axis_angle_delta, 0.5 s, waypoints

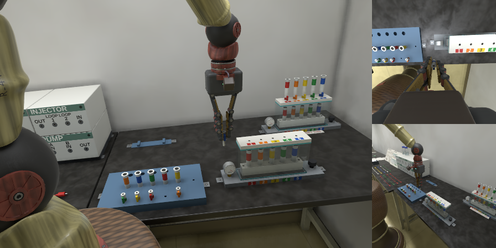R 302 -443 1014, 0 1 -100, -28 -96 -1, 11. Base. Camera -278 -142 1352, 86 -28 -43, -35 -93 -9

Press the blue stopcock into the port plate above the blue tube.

position: -2.2 -18.8 1.9; rotation: -0.99 0.10 0.00 0.6; gripper: 0.0
base: 0.0 0.0 0.0
